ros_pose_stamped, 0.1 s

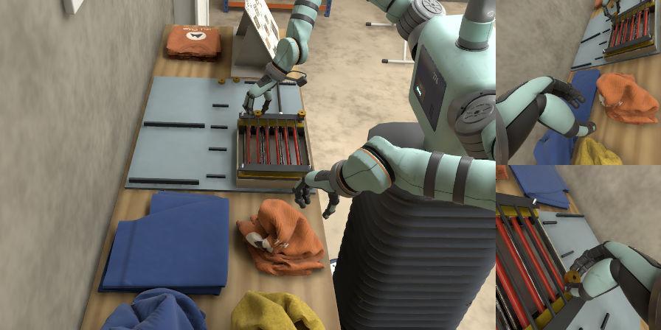R 482 -192 115, 0 0 -100, 93 36 0, 18, tips 12 23 104, 20 54 105, 5 54 105. L 393 326 256, 0 0 -100, -76 65 0, 35, tips 13 -15 105, 20 -62 106, 5 -63 106. Base. Camera 563 979 927, -4 -75 -66, -100 1 5
right_pose: {position: {x: 0.4825, y: -0.1918, z: 0.1153}, orientation: {x: 0.566, y: 0.824, z: 0.000, w: 0.002}}
right_gripper: {position: 0.0177}
right_thumb: {thumb_x: 0.0124, thumb_y: 0.0235, thumb_z: 0.1041}
right_index: {index_x: 0.0196, index_y: 0.0538, index_z: 0.1050}
right_middle: {middle_x: 0.0053, middle_y: 0.0537, middle_z: 0.1047}
left_pose: {position: {x: 0.3926, y: 0.3256, z: 0.2555}, orientation: {x: 0.420, y: -0.908, z: 0.002, w: 0.001}}
left_gripper: {position: 0.0348}
left_thumb: {thumb_x: 0.0129, thumb_y: -0.0155, thumb_z: 0.1046}
left_index: {index_x: 0.0204, index_y: -0.0625, index_z: 0.1055}
left_middle: {middle_x: 0.0051, middle_y: -0.0633, middle_z: 0.1056}
base: {forward: 0.0000, left: 0.0000, turn_left: 0.000}

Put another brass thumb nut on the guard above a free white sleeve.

right_pose: {position: {x: 0.4505, y: -0.1470, z: 0.1200}, orientation: {x: 0.551, y: 0.834, z: 0.000, w: 0.002}}
right_gripper: {position: 0.0028}
right_thumb: {thumb_x: 0.0141, thumb_y: 0.0411, thumb_z: 0.0989}
right_index: {index_x: 0.0182, index_y: 0.0444, index_z: 0.1022}
right_middle: {middle_x: 0.0050, middle_y: 0.0452, middle_z: 0.1011}
left_pose: {position: {x: 0.3926, y: 0.3257, z: 0.2553}, orientation: {x: 0.420, y: -0.907, z: 0.002, w: 0.001}}
left_gripper: {position: 0.0355}
left_thumb: {thumb_x: 0.0130, thumb_y: -0.0151, thumb_z: 0.1046}
left_index: {index_x: 0.0205, index_y: -0.0624, index_z: 0.1055}
base: {forward: -0.0001, left: 0.0001, turn_left: 0.000}
